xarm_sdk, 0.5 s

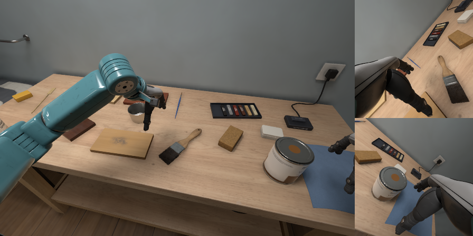R 500 -261 164, 0 0 -100, 100 0 0, 96, tips 15 -12 123, 21 106 124, 4 106 125. L 501 260 165, 0 0 -100, -100 0 0, 96, tips 15 12 123, 21 -106 124, 4 -106 125. Base. Head 22 41. Camera 132 32 532, 70 28 -66, 37 -93 0
right.set_servo_cartesian([499.8, -260.7, 164.5, 179.9, 0.0, 90.0])
right.set_gripper_position(850)
right.move_thumb(15.0, -12.0, 123.1)
right.move_index(21.2, 105.6, 124.2)
right.move_middle(4.1, 106.3, 125.3)
left.set_servo_cartesian([500.8, 260.4, 165.0, 179.9, 0.0, -90.0])
left.set_gripper_position(850)
left.move_thumb(15.2, 12.0, 123.1)
left.move_index(21.2, -105.6, 124.2)
left.move_middle(4.1, -106.2, 125.3)
base.move(0.0, 0.0, 0.0)
head.move(21.9, 41.4)

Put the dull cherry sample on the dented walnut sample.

right.set_servo_cartesian([499.8, -261.3, 164.3, 180.0, 0.0, 90.0])
left.set_servo_cartesian([500.7, 259.8, 165.2, 180.0, 0.0, -90.0])
base.move(66.5, 81.6, -9.2)
